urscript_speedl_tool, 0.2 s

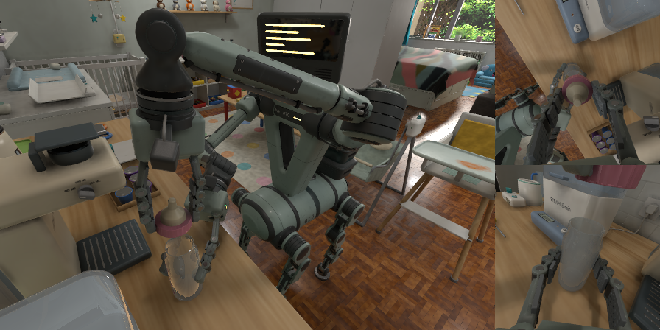R -111 392 273, -20 31 -93, -98 0 21, 54. L -113 263 275, -10 99 -4, -89 -11 -44, 54. Camera 461, 1 53 85, 100 -1 0

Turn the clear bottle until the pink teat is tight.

speedl(in_tool([0.000, 0.000, 0.000, 0.00, 0.00, 0.00]), a=5) # right
rq_move(149) # right
speedl(in_tool([0.009, -0.022, 0.058, 0.00, 0.00, 0.00]), a=5) # left
rq_move(147) # left
